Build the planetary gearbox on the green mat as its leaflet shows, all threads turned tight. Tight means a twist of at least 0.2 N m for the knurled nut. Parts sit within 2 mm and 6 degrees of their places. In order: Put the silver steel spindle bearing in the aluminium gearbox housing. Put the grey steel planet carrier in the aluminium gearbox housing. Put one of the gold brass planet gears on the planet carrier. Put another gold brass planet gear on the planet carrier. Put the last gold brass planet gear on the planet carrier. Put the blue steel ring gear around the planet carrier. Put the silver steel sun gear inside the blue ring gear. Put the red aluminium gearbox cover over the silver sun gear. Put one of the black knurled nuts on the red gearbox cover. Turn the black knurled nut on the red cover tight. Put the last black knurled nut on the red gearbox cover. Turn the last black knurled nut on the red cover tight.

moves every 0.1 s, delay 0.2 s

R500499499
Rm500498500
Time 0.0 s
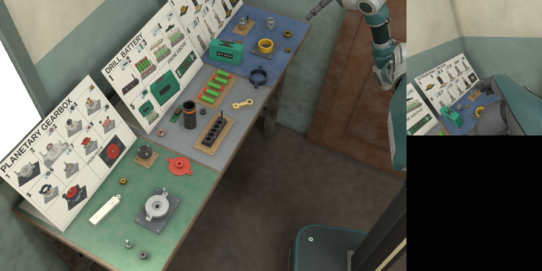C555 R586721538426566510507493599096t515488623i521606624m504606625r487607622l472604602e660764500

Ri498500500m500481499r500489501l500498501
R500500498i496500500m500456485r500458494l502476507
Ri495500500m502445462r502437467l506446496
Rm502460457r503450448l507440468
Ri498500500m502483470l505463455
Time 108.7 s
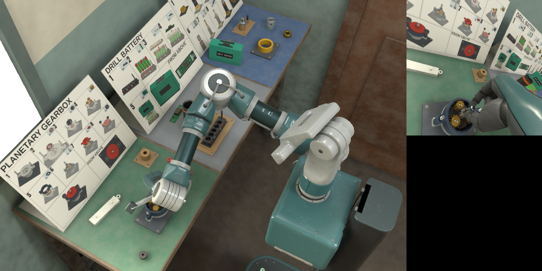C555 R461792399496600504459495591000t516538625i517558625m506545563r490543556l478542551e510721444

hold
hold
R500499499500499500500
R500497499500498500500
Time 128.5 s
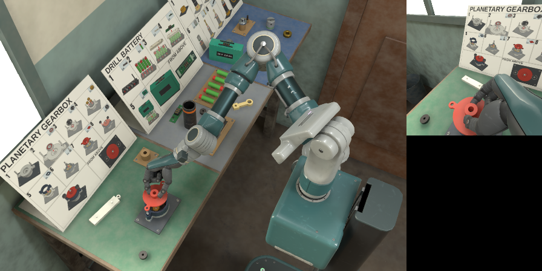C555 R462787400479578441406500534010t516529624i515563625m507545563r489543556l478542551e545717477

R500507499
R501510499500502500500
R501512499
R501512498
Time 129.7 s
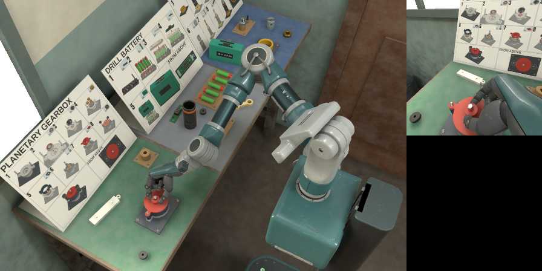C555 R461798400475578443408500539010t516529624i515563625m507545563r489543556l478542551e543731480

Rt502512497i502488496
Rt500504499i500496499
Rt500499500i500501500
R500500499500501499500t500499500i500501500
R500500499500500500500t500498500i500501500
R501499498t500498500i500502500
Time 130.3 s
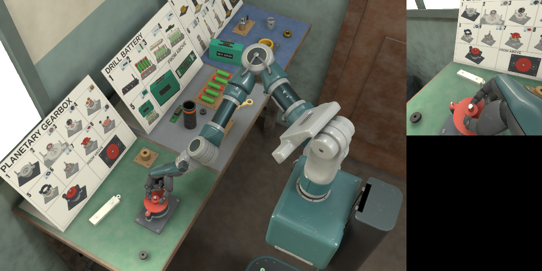C555 R461798400475578443408500540013t515527624i515565625m507545563r489543556l478542551e543731480

R501495499t500495500i500506500m500500502r500499501l500499501
R501490499m500499506r501497503l500500503
R501484498t500497500r500498506l500499504
R501482498m499500506l501497504
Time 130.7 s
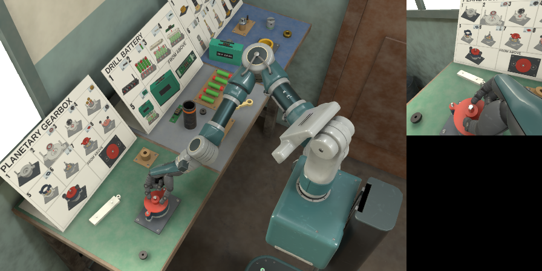C555 R461796400475578443408500540018t515524624i515569625m507545564r490542557l478541552e543731480

R500488499m499500506r500500503l501498505
R500496499r500500502
Rm500500502r500500502
Rm500500501r500500502l501500502
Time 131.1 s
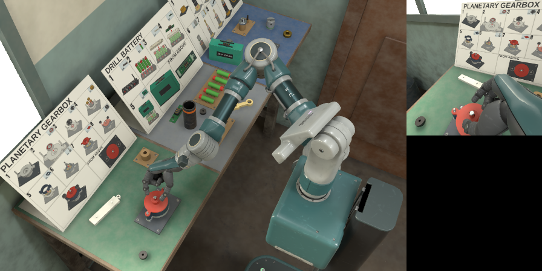C555 R461791400475578443408500540021t515522624i515572625m506544572r490540562l478539557e544726480

R500499497501499500500t500497500i500503500m500500501r500500502
R499496490504497499500t500492500i500508500r500500502
R496493482507494497500e483474484
R494493475510491496500e476466474
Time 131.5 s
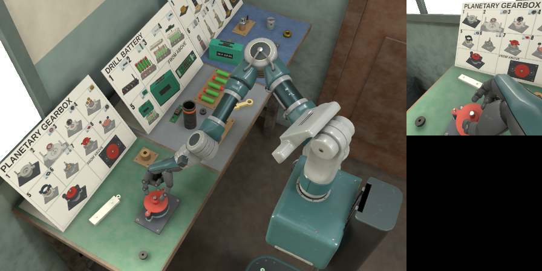C555 R461791400476579443408499539023t515520624i515574626m506544574r490540565l479539560e544726480

R492495470512490496500e472466468
R492498468512489497500e471470464
R493501468513489497500e472473461
R493503468513489497500e473482462
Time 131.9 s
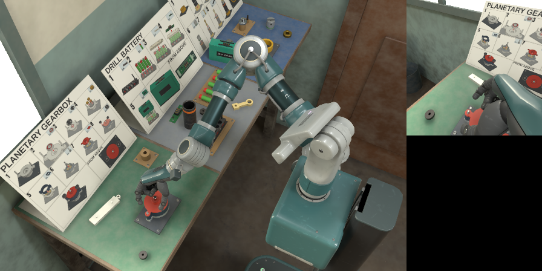C555 R459789389487587453403500526032t515514624i515579625m506544574r490540566l479539560e534713469

R493505468513489498500e474496468
R493508468513489499500e474509474
R493511469514489499500e475510472
R493512470514489500500
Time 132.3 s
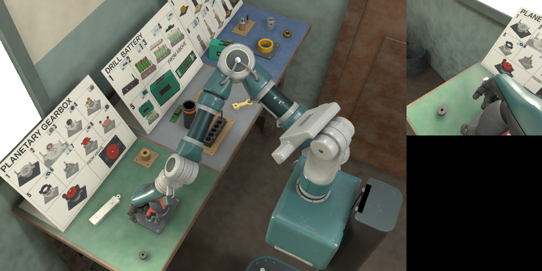C555 R456791377497595469400500509032t515514624i515580625m506544574r490540566l479539560e523706454

R494515471513489500500
R495517475513489501500e481509470
R497520480512490501500e482520479
R498521488508493501500e486526491
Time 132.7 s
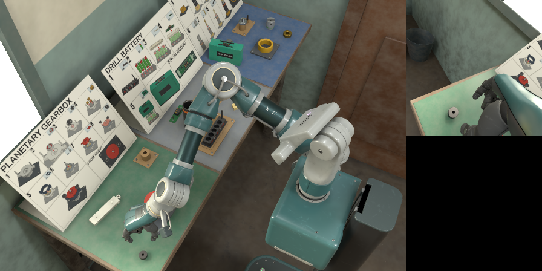C555 R453797365501599489400500492032t515514624i515580625m506544574r490540566l479539560e513708439

R499520494505495501500e490526498
R501512498e495517502
hold
R501500500500500501500
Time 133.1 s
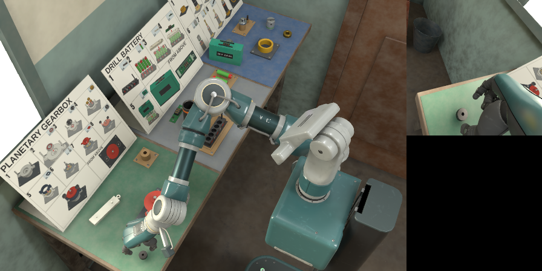C555 R452806361501600500402501482032t515514624i515580625m506544574r490540566l479539560e506717434

hold
hold
hold
hold
hold
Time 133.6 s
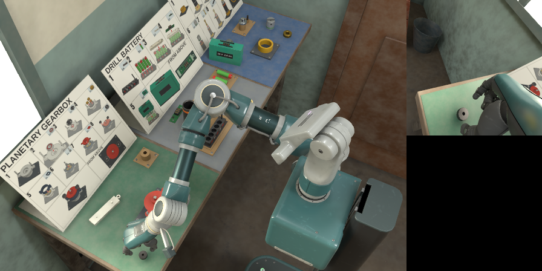C555 R452806361500600500402500482032t515514624i515580625m506544574r490540566l479539560e506719434

R501499500
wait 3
R501507499t500506500i500495500e498513504
R501514499e496526506
R500517500t500506500i500495500e496527505
R500515500t500504500i500495500e497522503
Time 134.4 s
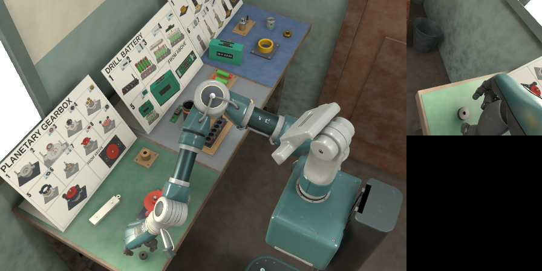C555 R452808361500600501402500482028t515517624i515577626m506544574r490540566l479539560e506721435

R501513499t500503500i500495500e498520503
R501510499t500503500i500495500e499516503
R501506499t500503500i500495500e500509503
Rt500504500i500495500e500504501
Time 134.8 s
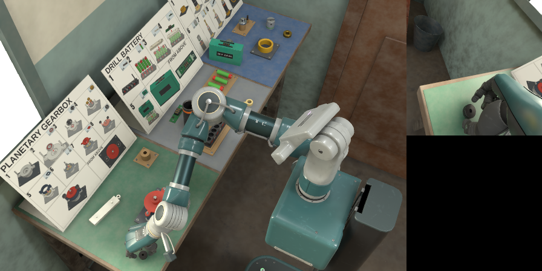C555 R452814361500600500402500482020t515522624i515571626m506544574r490540566l479539560e505730437

Rt500504500i500495500
Rt500504500i500494500
Rt500504500i500494500
Rt500501500i500497499
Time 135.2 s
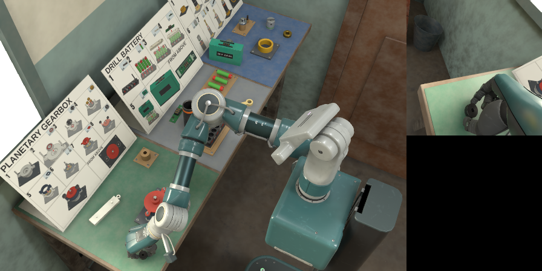C555 R452815361500600500402500482014t515526624i516566626m506544574r490540566l479539560e505733438

Rt500507498i501492497m500500499r500500499l500500499
Rt501514496i502486495m500500497r500500497l500500497
R501499500t501518495i502484495
R501492500m500500497r500500497l501500497e502504506
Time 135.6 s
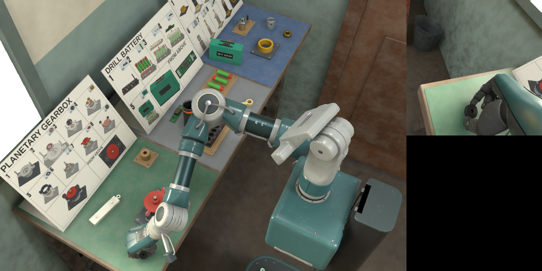C555 R452815361500600500402500482012t515527624i516563625m506544574r490540565l479539559e505733438

R502484502500499500500i503484495m500500497r500500497l501501497e504506511
R504476508500496500500t502517495m500500497e508494516
R505469515500494500500m500500497r500500497l500500498e513483522
R508464523500492500500m500500497r500501497l500500498e519476528
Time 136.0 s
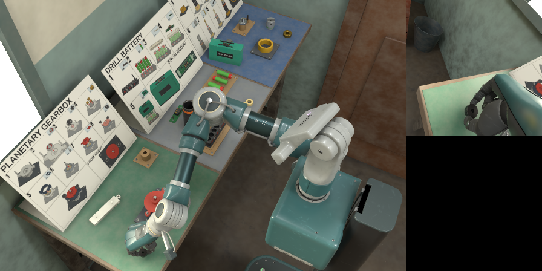C555 R453811362500600500402500481011t514528624i516562625m506544570r490540561l479540555e505734440

R511464530500491500500
R512467535500491500500t503517495i501484494m500500497r500501498l500501498
R513472539500491500500
R513476541500491500500
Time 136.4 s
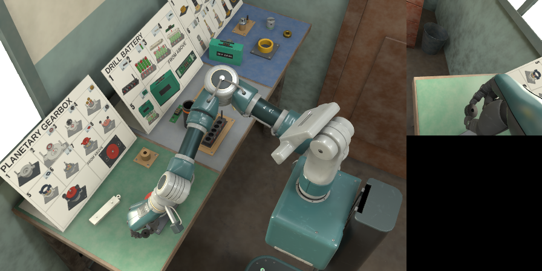C555 R456796373500600500405500469010t514528624i517563625m506544566r490541558l479540553e513725451

R514480542500491499500m500501498r500501499l500501499
R515486544501491499500
R514492544501491500500
R513502541500491500500r499502499
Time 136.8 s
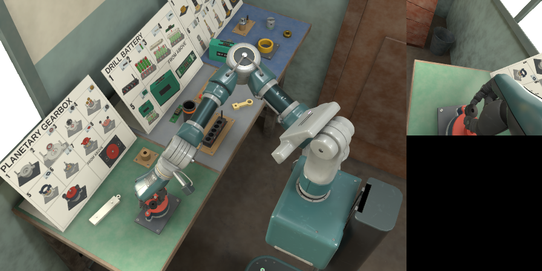C555 R462786392500600500410500457011t515528624i515563625m506545563r490541557l478541552e529719467

R511511535500492499500
R507517521501495499500
R502519507501497500500e504509504
R500513500
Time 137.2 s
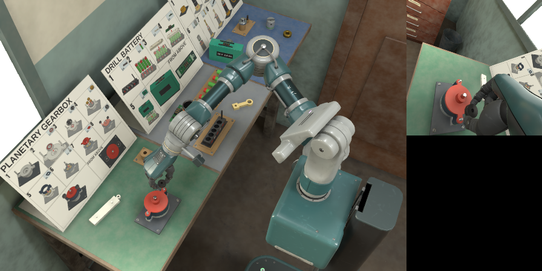C555 R467788409500600500416500446011t515528624i515563625m506545563r490543556l478542551e544723479

hold
hold
R502504498
R502509498
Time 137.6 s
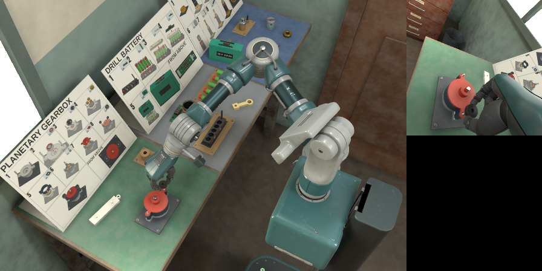C555 R467793410500600501417500445011t515528624i515563625m506545563r490543556l478542551e544725480

R501510498
R500508498
R500504498
hold
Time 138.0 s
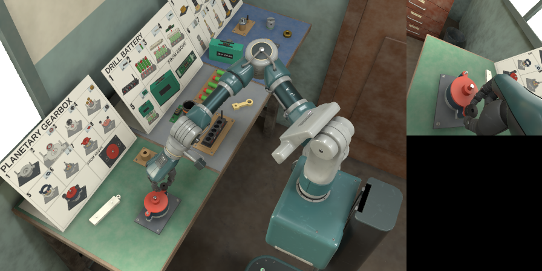C555 R467796410500600501417500445011t515528624i515563625m506545563r490543556l478542551e544727480

hold
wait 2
R501499498500508500500
R501499498500517500500
R501500498500528500500e495505499
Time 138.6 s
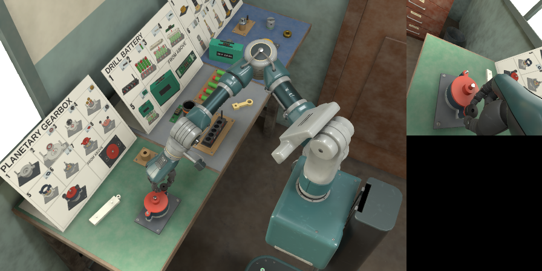C555 R467797410500600501417500445011t515528624i515563625m506545563r490543556l478542551e544727480

R500499498500537500500
R500500498499543500500
R500500498500548500500
R500499498500552500500
